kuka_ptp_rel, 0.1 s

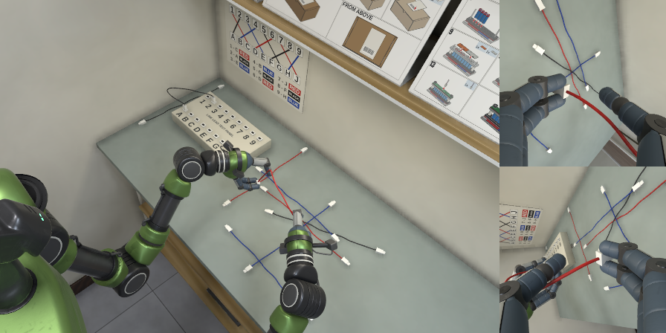R joints -5 10 124 58 -54 128, 617 -32 241, 66 52 -55, -23 -55 -80, 36, tips 0 -27 145, 12 26 146, -12 26 147. L joints 5 17 121 34 -64 154, 664 173 214, 59 -25 -76, 67 -37 64, 35, tips 0 27 145, 12 -26 146, -12 -26 147. Torso joints 519. Base. Camera 98 -423 1218, 43 49 -76, 75 -66 0

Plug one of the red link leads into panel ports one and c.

R: PTP_REL {A1 -2.85, A2 -1.24, A3 -1.46, A4 5.07, A5 6.79, A6 -5.41}
R: GRIP(36.4)
L: PTP_REL {A1 1.93, A2 -0.05, A3 -0.55, A4 1.25, A5 2.71, A6 -1.65}
L: GRIP(35.3)
L: SET_index({index_x 0.0, index_y 0.9, index_z 0.1})
